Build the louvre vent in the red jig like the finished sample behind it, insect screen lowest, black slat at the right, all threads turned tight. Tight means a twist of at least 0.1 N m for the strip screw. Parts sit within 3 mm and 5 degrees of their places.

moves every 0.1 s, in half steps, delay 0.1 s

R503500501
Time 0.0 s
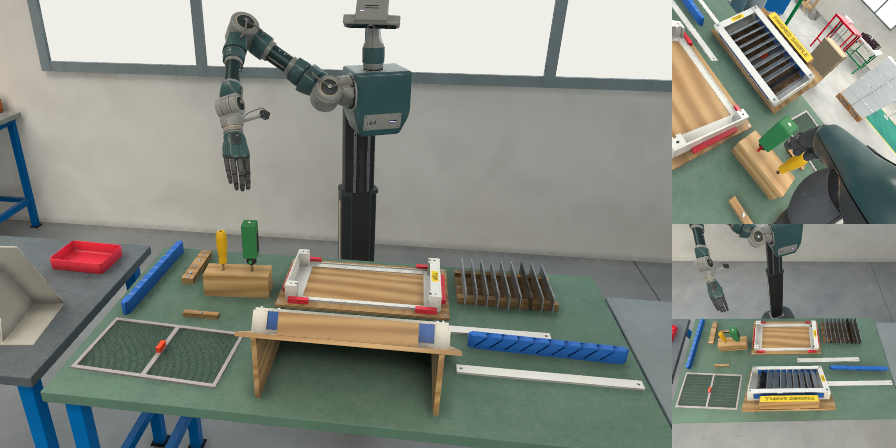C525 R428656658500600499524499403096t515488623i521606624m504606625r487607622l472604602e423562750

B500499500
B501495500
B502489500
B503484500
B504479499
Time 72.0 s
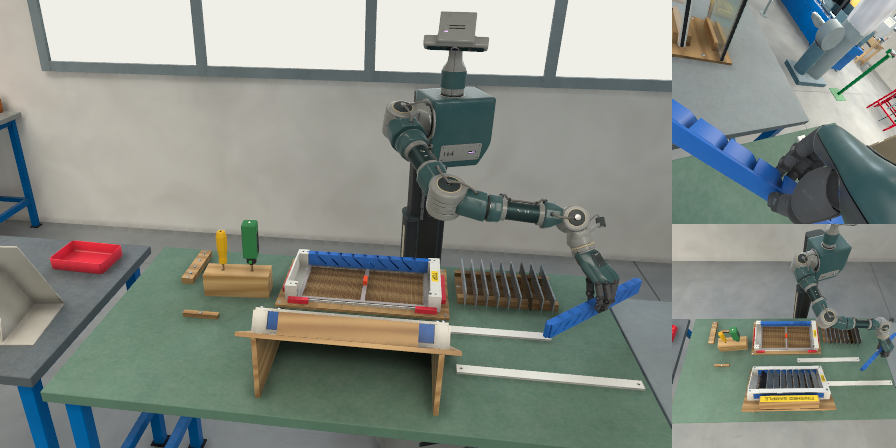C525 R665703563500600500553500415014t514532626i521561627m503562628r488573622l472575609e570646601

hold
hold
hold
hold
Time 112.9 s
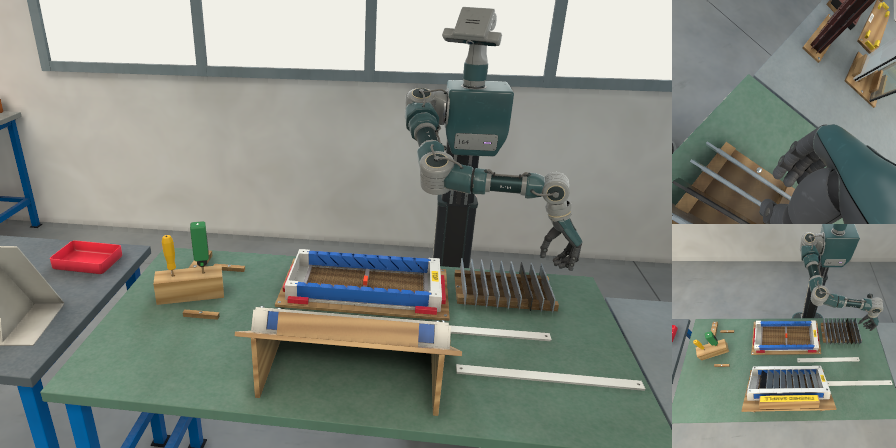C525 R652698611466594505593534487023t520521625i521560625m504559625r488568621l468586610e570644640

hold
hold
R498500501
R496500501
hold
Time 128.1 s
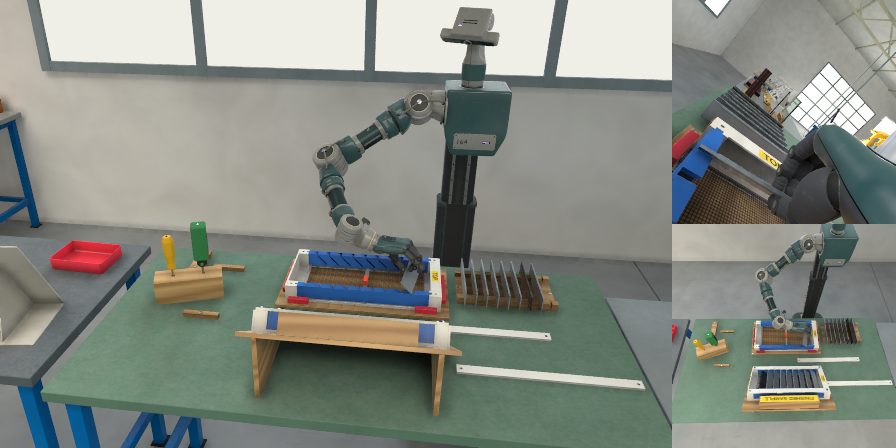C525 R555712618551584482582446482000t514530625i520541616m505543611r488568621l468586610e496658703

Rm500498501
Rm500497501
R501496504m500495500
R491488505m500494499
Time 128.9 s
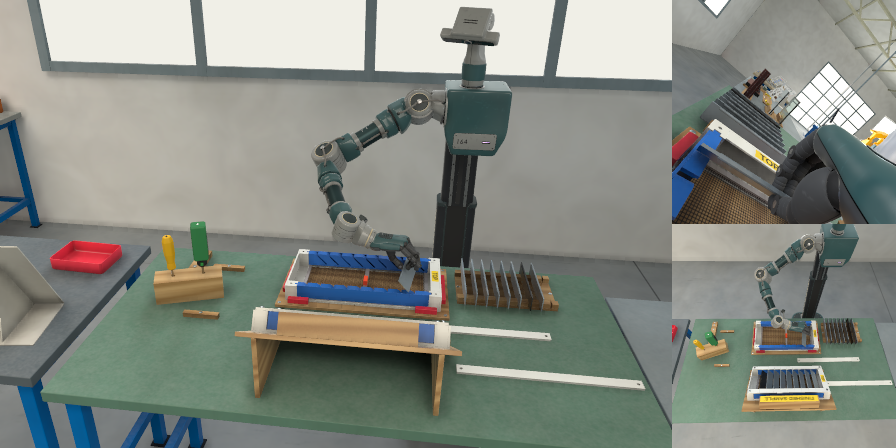C525 R550708619551584482582446482000t513530625i520541616m505542615r488568621l468586610e493655705

R472468506
R473470508
R479474506
R486484503501498502500
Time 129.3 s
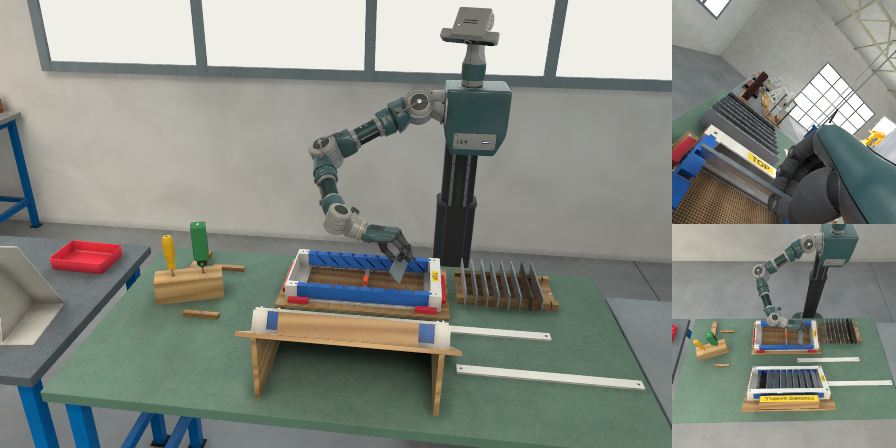C525 R544702620551584482582446482000t513530625i520541616m505542615r488568621l468586610e491651707

hold
R503498501
hold
hold
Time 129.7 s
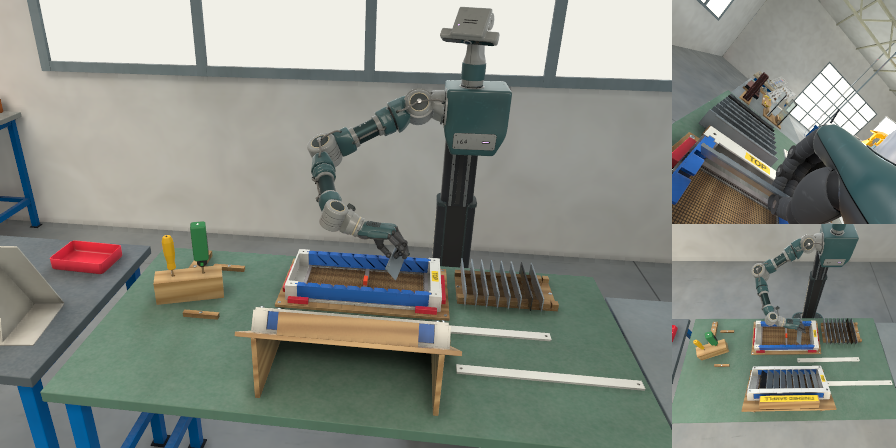C525 R543700620551585483583447483000t513530625i520541616m505542615r488568621l468586610e491650706

B500497506
B500493516
B500487529
B500482540
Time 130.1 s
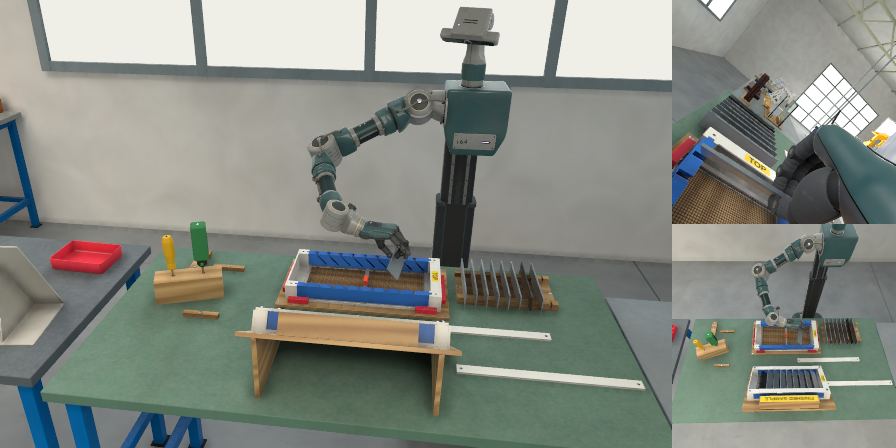C525 R544700618551585484583447485000t513530625i520541616m505542615r488568621l468586610e489650702

B500477551
B501473560
B501469569
B502467575
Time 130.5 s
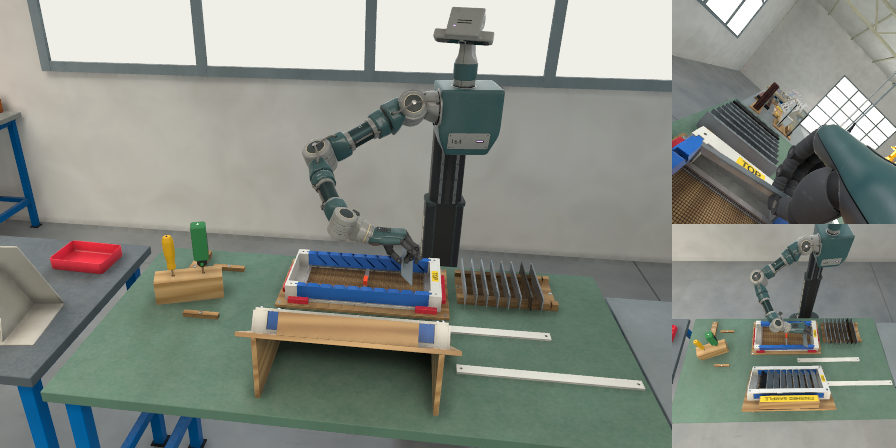C525 R552700611553585492585447497000t513530625i520541616m505542615r488568621l468586610e485651684

B502465580
B502464582
B502463583
B502464582
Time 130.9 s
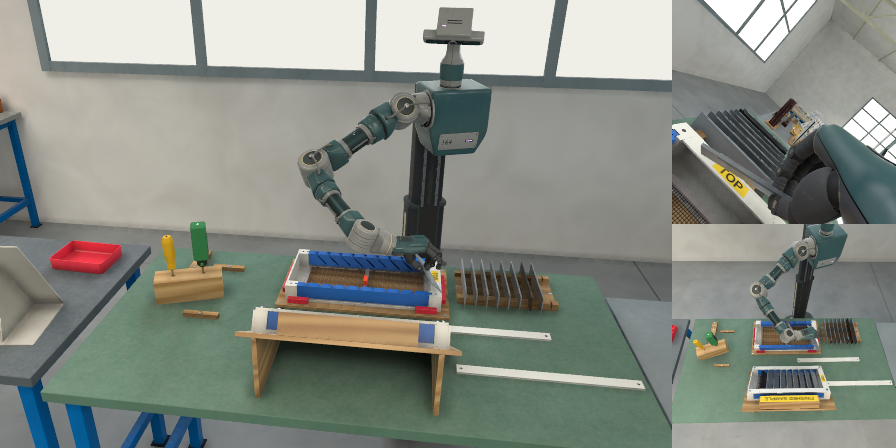C525 R566701601553585504583447517000t513530625i520541616m505542615r488568621l468586610e484651656

B502465579
B502467575
B501469569
B501473561
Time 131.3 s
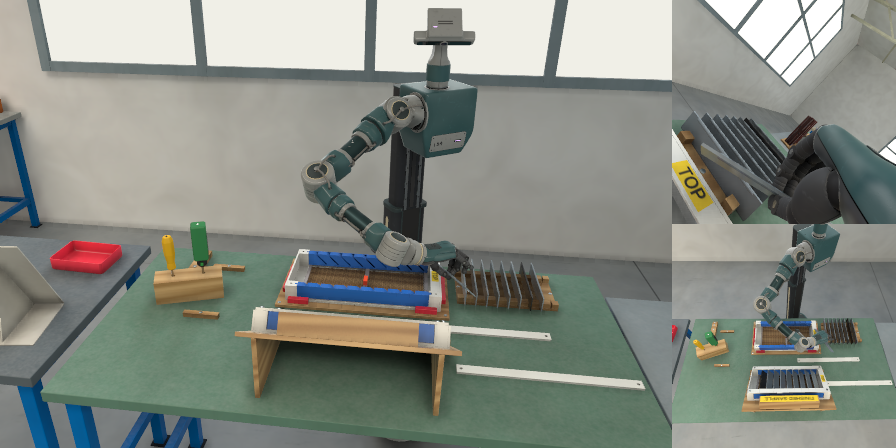C525 R581701595551585516577447535000t513530625i520541616m505542615r488568621l468586610e489651632

B501477552
B501482541
B500487530
B499492518
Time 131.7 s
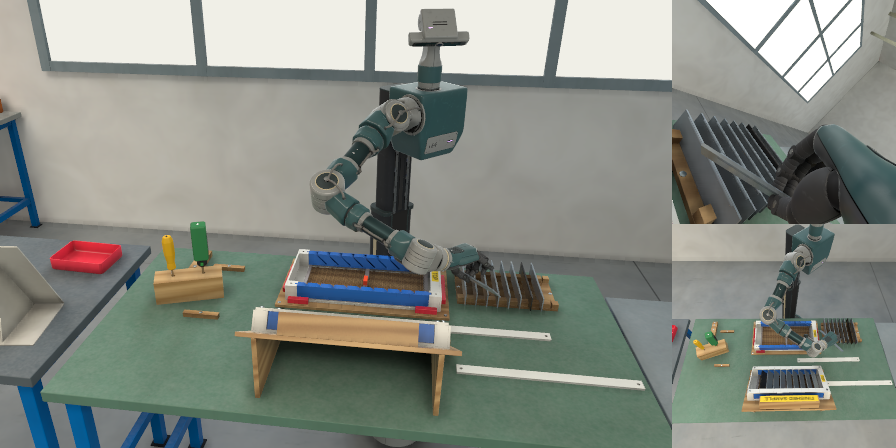C525 R592701593548585523572447545000t513530625i520541616m505542615r488568621l468586610e495650618

hold
hold
hold
hold
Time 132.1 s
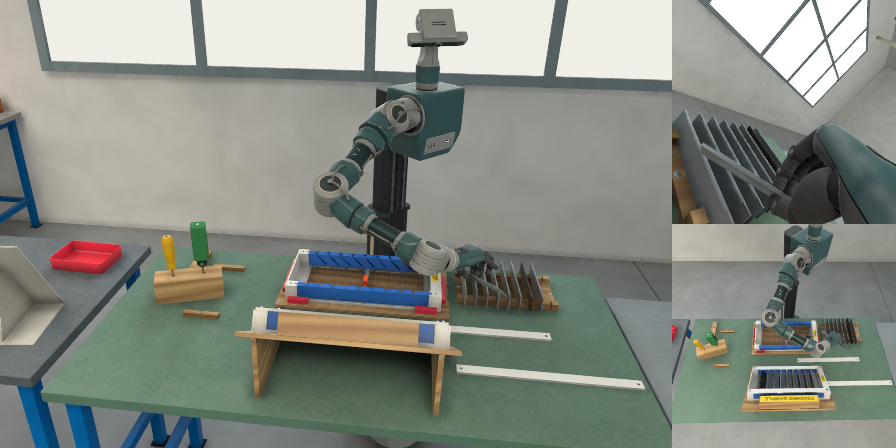C525 R593700593548585524571447547000t513530625i520541616m505542615r488568621l468586610e495650617

R522500509499508509500
R547502517498514518500
R570502527496520525500
R581502529496524529500
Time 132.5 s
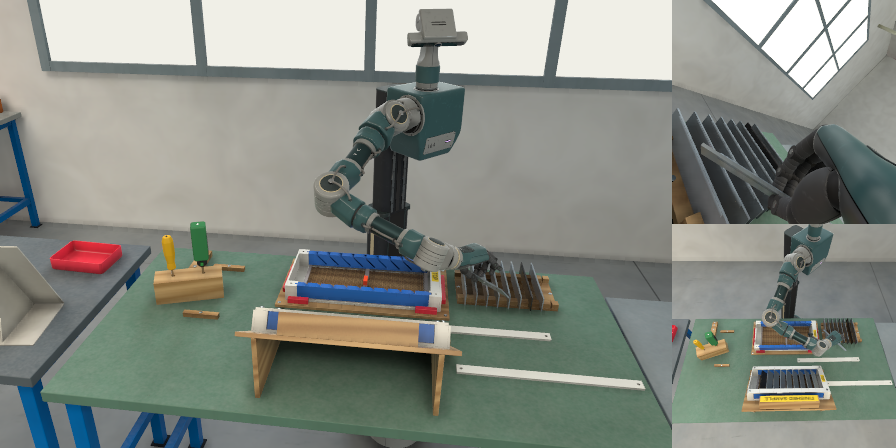C525 R599701595542588520578453542000t513530625i520541616m505542615r488568621l468586610e497650615

R586502530497526531500
R588504529497528531500e555486464
R588506529497528531500e567484462
R588506529496526529500e580490464
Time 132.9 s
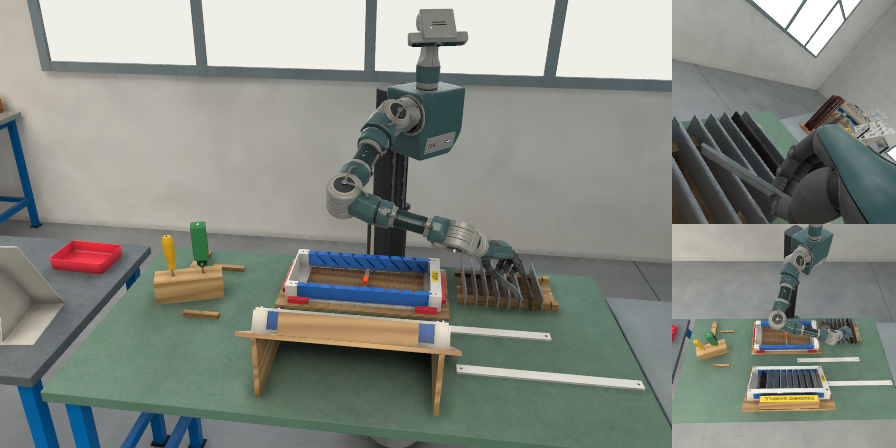C525 R616703600524596513592473527000t513530625i520541616m505542615r488568621l468586610e509648608

R588508531496526529500e592496467
R588510531497528531500e603498472
R590512530497528531500e612500479
R590514528497528531500
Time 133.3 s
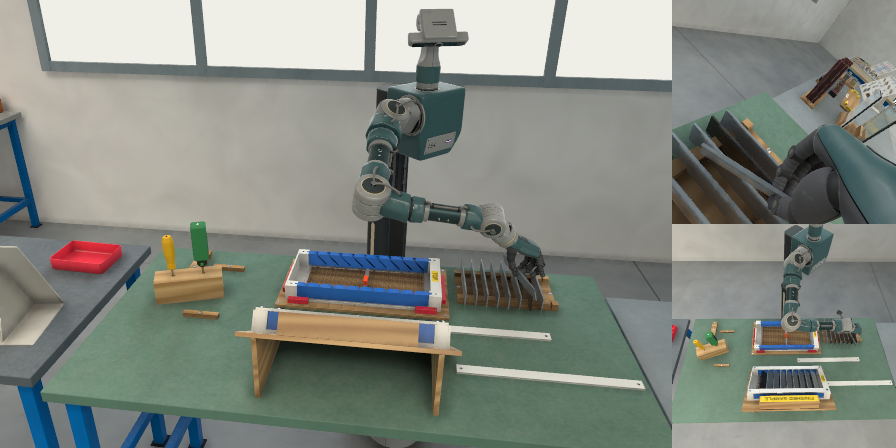C525 R633706605504600508599495510000t513530625i520541616m505542615r488568621l468586610e530648603

R590514528495528532500
R587514527494526530500
R573514524496522523500
R552510519498516518500
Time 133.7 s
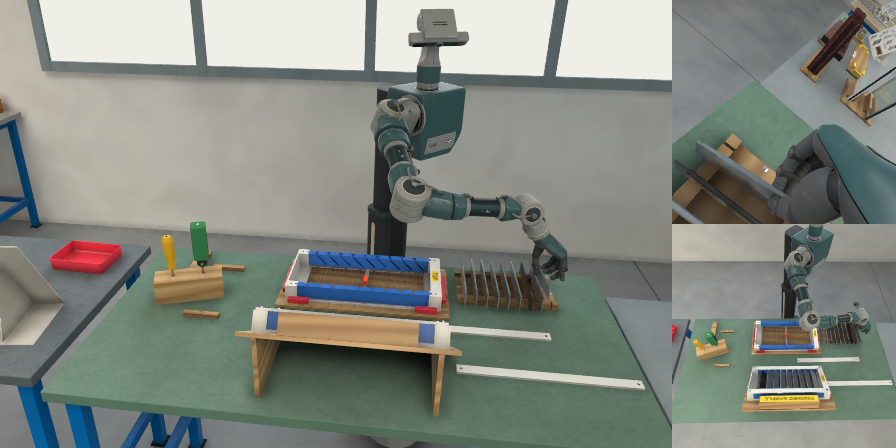C525 R651709611484599507598516491000t513530625i520541616m505542615r488568621l468586610e555648604

R525504510
R508500505499502503500
R499500503
hold
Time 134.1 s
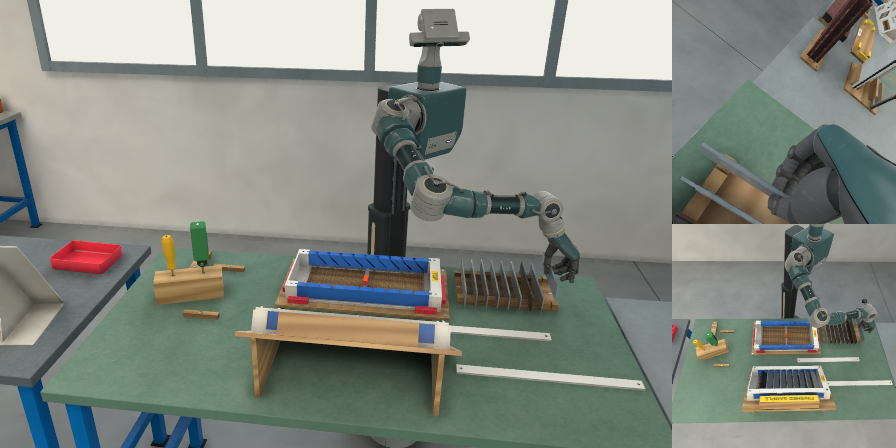C525 R655710612479597508597522486000t513530625i520541616m505542615r488568621l468586610e560648605

R501500504
R501512502
R501522502
R499528503503500501500
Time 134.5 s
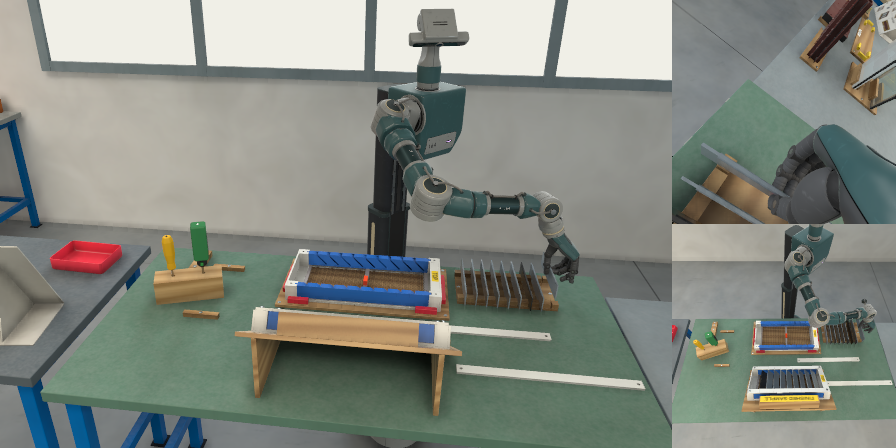C525 R655712612479597507597522486000t513530625i520541616m505542615r488568621l468586610e560650606

R499524503
R498520501
R499512503
R501508502
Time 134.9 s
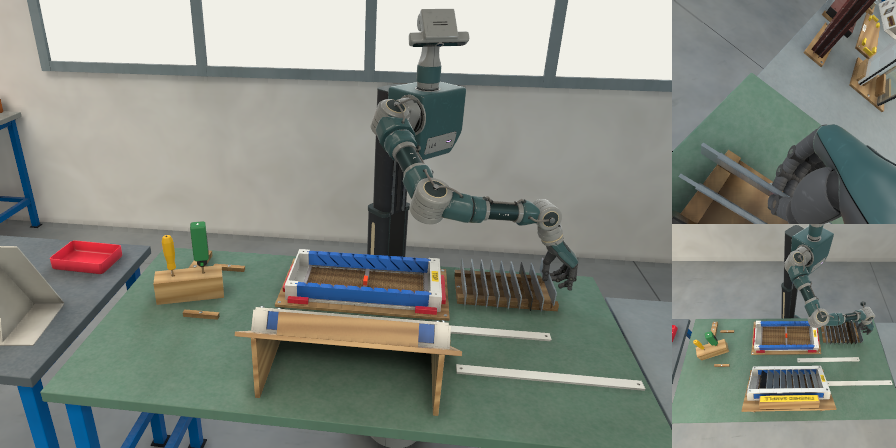C525 R655717612478597509596523487000t513530625i520541616m505542615r488568621l468586610e560652607

R503504503
R503504503
R499504503
hold
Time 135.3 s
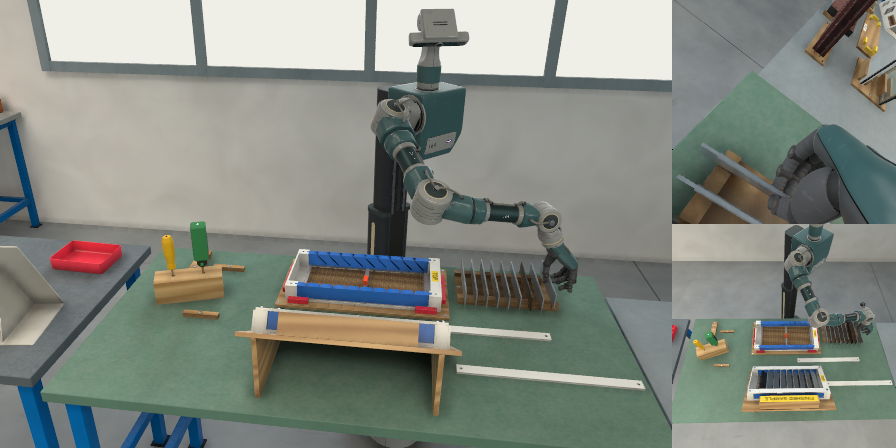C525 R656718612478597509596523487000t513530625i520541616m505542615r488568621l468586610e561652607

R495502504
R498500505500498500500
R500502504500496500500
R503502501e506494500
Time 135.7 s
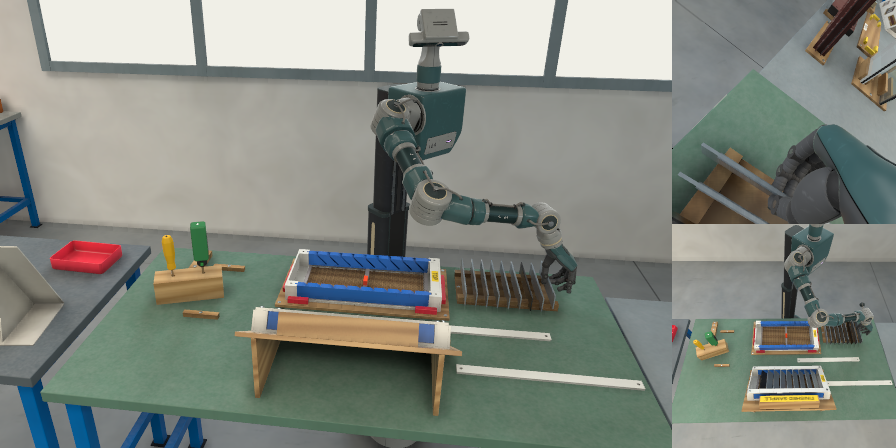C525 R655718612479597508597522487000t514530625i520541616m505542615r488568621l468586610e560652607

R503502501
R503500501500504500500
R501500504500508500500
R499500503
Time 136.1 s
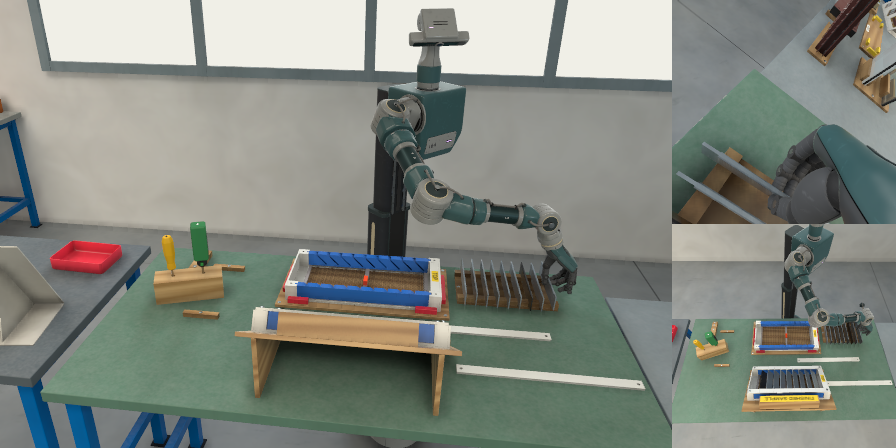C525 R655719612479597509596523486000t514530625i520541616m505542615r488568621l468586610e561652607

R499500503
R499502503
R501506504500498500500
R501506504500496500500
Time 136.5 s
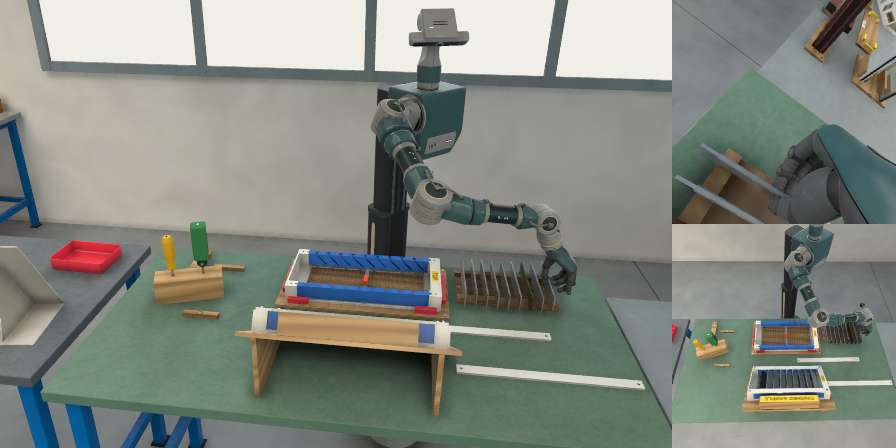C525 R655720612479597509596522485000t514530625i520541616m505542615r488568621l468586610e561652607

R500506504
hold
hold
hold
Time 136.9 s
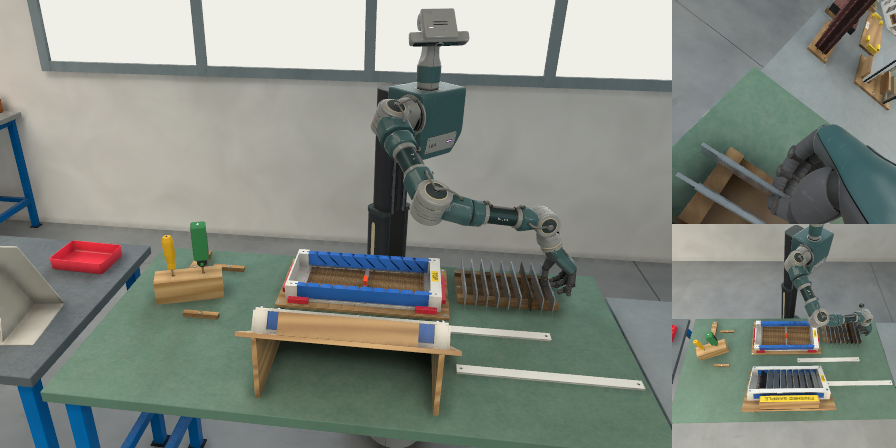C525 R655721612479597509597522487000t514530625i520541616m505542615r488568621l468586610e561653607

R501502502
R501504502
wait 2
Rt496486499i501512507m500512508l500504499
Rt497485498i500512506l499501500
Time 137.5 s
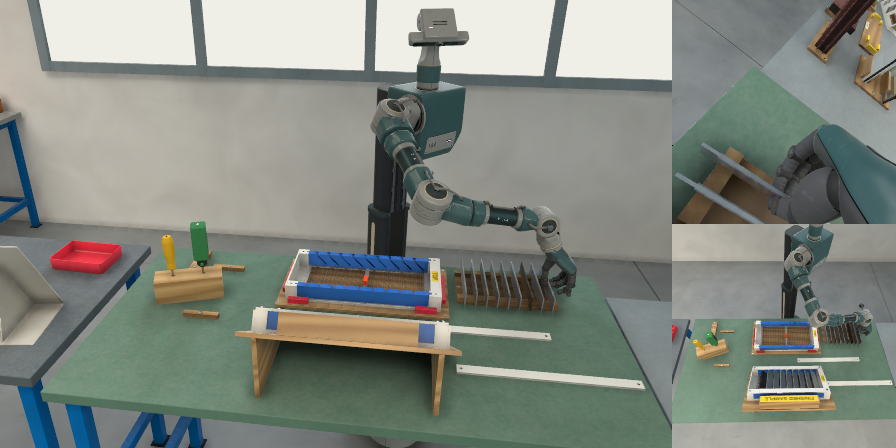C525 R655721612479597509597522487000t513529625i520542617m505543615r488568621l468587610e561653608

Rt497484498i500513506
Rt499492499i500512505m500512506
R500500504t500502500i501507503m499508504l500498500
Rt501507501i501504502m499504502
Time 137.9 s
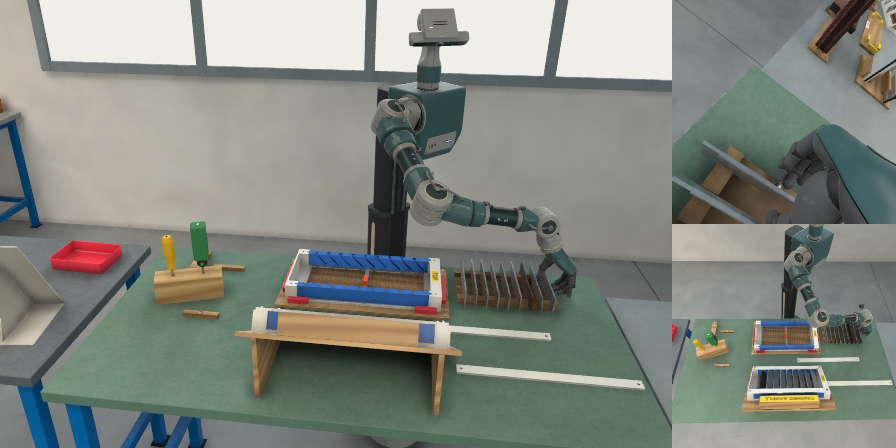C525 R655722612479597509597522487029t510515623i521559625m505560625r488568621l467586610e561653608

Rl501497500
R501498502t500505501l502494501
Rl503494501
Rl502494500
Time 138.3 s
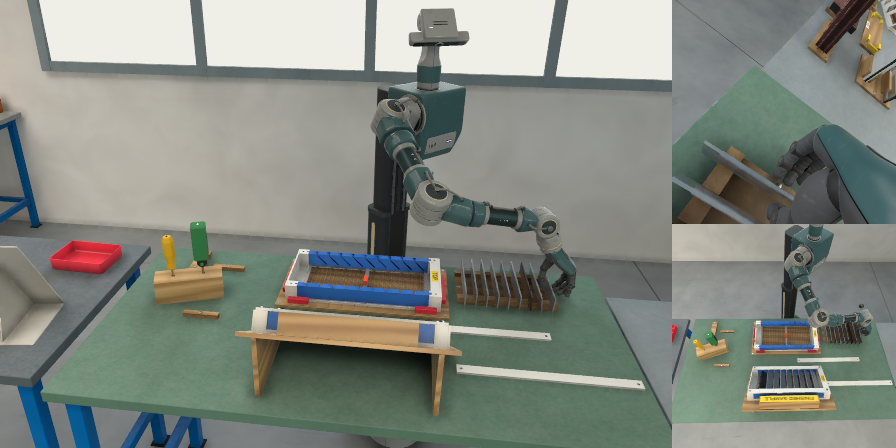C525 R655722612479597509597522487023t511522624i521560625m504560625r488568621l469580611e561653608

Rt500501500l501497500
Rl501497500
Rl501496499
Rl501497499
Rl501497499
Rl501496499
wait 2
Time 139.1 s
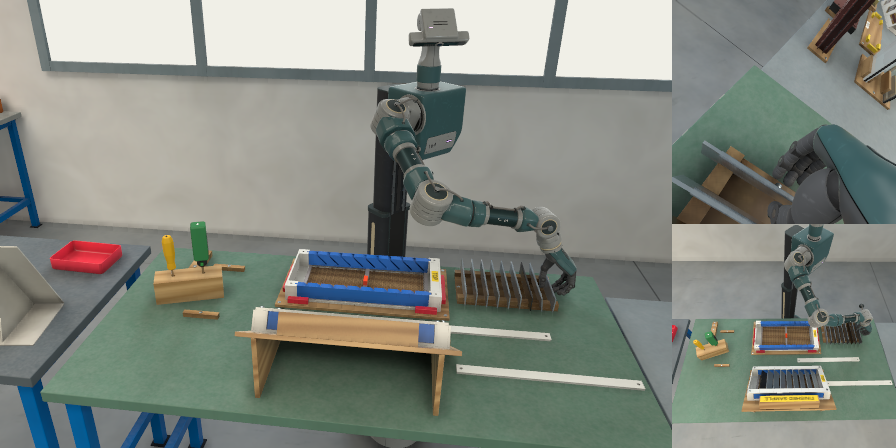C525 R655722612479597509597522487022t511523624i521560625m504560625r488568621l472570609e561653608

hold
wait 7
R499482503
R499460503
R501438502
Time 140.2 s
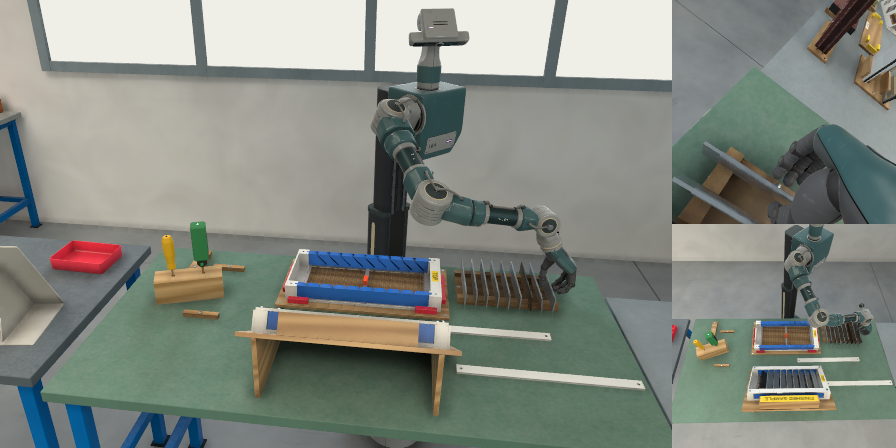C525 R655718612479597509597522487022t511523624i521560625m504560625r488568621l472570609e561652607

R501432502
R501440502
R500456504
R501476504
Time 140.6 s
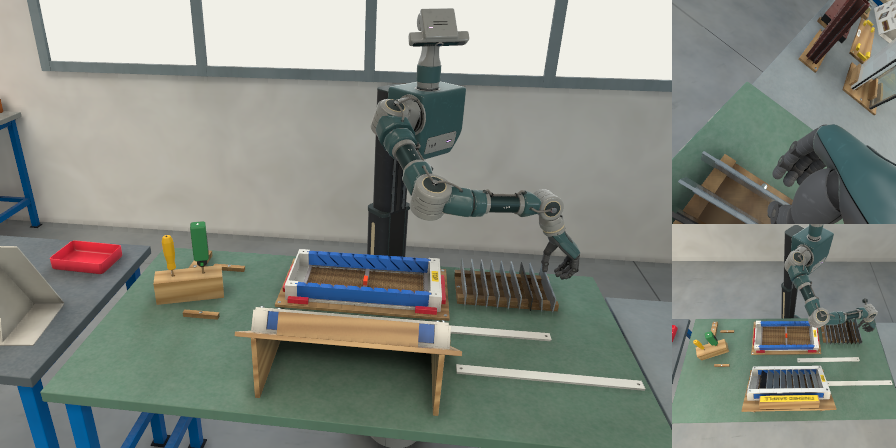C525 R655706612479597509597522487022t511523624i521560625m504560625r488568621l472570609e560647605

hold
hold
hold
R499496503e501490497
R500482504e503478497
